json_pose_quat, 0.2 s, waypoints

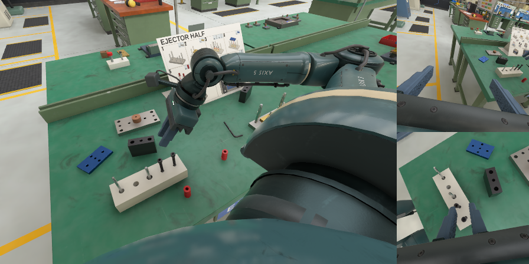R 373 -223 157, 28 45 -85, 84 -54 -1, 24. L 278 390 265, 79 -53 -32, -56 -83 0, 110. Base. Head -46 45. Camera 86 -58 497, 49 -50 -71, -72 -70 0
{"right": {"position": [0.373, -0.223, 0.157], "rotation": [0.135, -0.844, -0.461, -0.239], "gripper": 0.024}, "left": {"position": [0.278, 0.390, 0.265], "rotation": [0.171, 0.776, -0.238, 0.559], "gripper": 0.110}, "base": [0.000, 0.000, 0.000], "head": [-0.797, 0.787]}

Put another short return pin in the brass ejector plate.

{"right": {"position": [0.375, -0.182, 0.155], "rotation": [0.154, -0.805, -0.525, -0.228]}}
